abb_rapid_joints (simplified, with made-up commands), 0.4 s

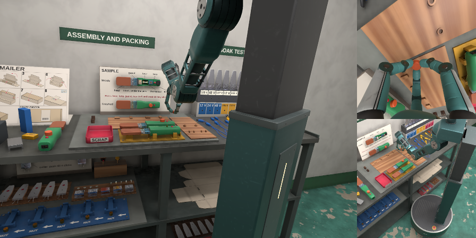R joints 27 33 82 -33 -90 -131, 508 -281 82, 1 -1 -100, -12 99 -1, 16, tips 0 -17 152, 14 8 151, -13 7 151. Torso joints 666. Base. Camera -313 537 357, 67 -70 -27, -70 -71 8
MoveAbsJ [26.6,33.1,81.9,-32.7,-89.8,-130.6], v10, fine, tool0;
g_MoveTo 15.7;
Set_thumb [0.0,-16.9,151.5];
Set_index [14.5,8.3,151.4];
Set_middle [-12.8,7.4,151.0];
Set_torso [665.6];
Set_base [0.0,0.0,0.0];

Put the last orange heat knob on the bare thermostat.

MoveAbsJ [20.9,20.6,109.0,-33.7,-102.8,-138.2], v300, fine, tool0;
g_MoveTo 1.1;
Set_thumb [0.0,0.1,142.6];
Set_index [-8.1,-5.2,136.9];
Set_middle [7.2,-4.6,138.0];
